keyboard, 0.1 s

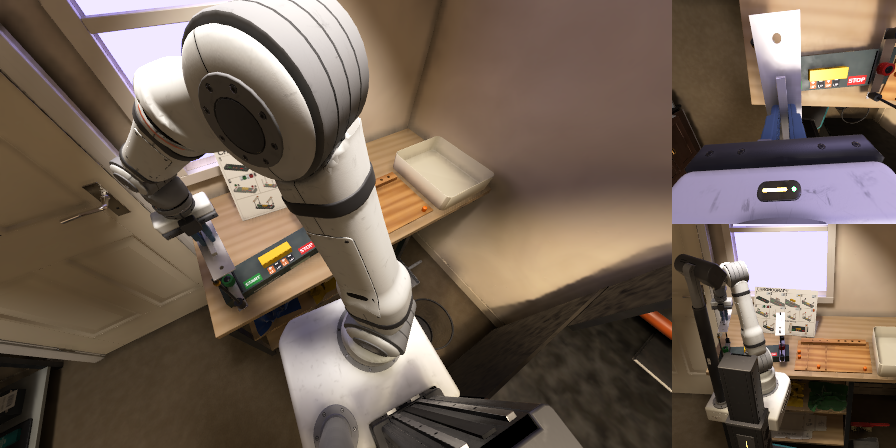R -328 480 305, 0 100 0, 80 0 60, 11. Base. Head -23 54. Camera 776, 0 81 59, 100 0 0

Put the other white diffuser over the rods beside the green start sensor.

> a9 f3 s6 x11
